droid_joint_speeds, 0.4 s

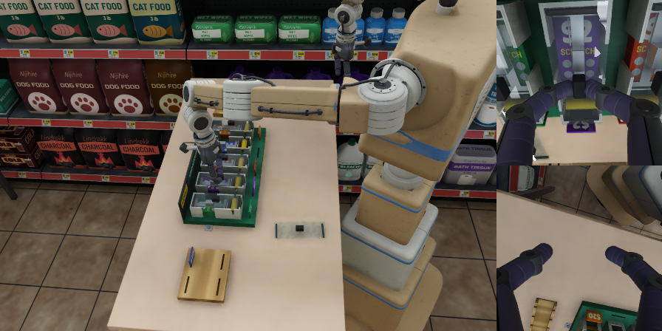R joints 102 25 -111 118 -71 2 46, 325 -190 177, 0 0 -100, -70 71 0, 54, tips 0 -36 146, 0 35 146. L joints 85 23 -120 48 -67 25 -121, 452 332 82, -13 -7 -99, 50 -87 0, 6, tips 0 12 144, 0 -11 145. Torso joints 637. Base. Camera -189 956 1051, 44 -53 -72, -80 -59 -6

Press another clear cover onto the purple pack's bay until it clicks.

[0.00, -0.01, 0.00, -0.03, 0.00, 0.01, -0.02, 0.57, 0.000, 0.000, 0.000, 0.000, 0.000, 0.000, -0.06, -0.07, -0.07, -0.15, 0.05, 0.08, -0.04, 1.00, 0.000, 0.000, 0.000, 0.000, 0.000, 0.000, -0.001, 0.000, 0.000, 0.000]
